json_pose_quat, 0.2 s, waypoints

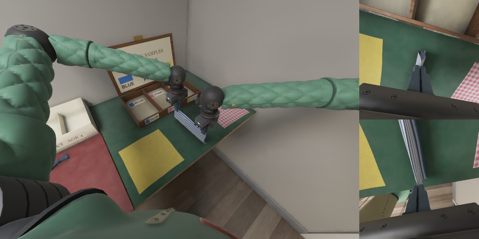R 532 -12 932, 0 0 -100, 80 -60 0, 2. L 660 155 932, 0 0 -100, 80 -61 0, 2. Base. Head 13 48. Camera 140 19 1439, 65 15 -74, 23 -97 0
{"right": {"position": [0.532, -0.012, 0.932], "rotation": [0.001, -0.895, -0.446, 0.001], "gripper": 0.002}, "left": {"position": [0.660, 0.155, 0.932], "rotation": [0.002, 0.896, 0.444, -0.002], "gripper": 0.002}, "base": [0.000, 0.000, 0.000], "head": [0.232, 0.831]}

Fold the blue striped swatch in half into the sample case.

{"right": {"position": [0.510, 0.006, 0.903], "rotation": [0.003, -0.895, -0.446, 0.001], "gripper": 0.001}, "left": {"position": [0.637, 0.173, 0.903], "rotation": [0.001, 0.896, 0.444, -0.002], "gripper": 0.000}}
